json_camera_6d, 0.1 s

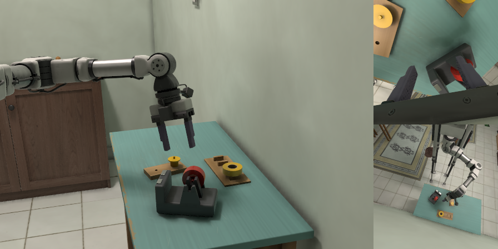R -21 56 1239, 20 97 12, 88 -13 -46, 69. Camera 608, -3 -94 -35
{"arm": {"position": [-0.021, 0.056, 1.239], "rotation": [0.430, -0.204, 0.880, 0.880, -0.126, -0.459], "gripper": 0.069}}

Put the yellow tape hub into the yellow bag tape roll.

{"arm": {"position": [-0.033, 0.051, 1.261], "rotation": [0.441, -0.373, 0.817, 0.866, -0.064, -0.497], "gripper": 0.029}}
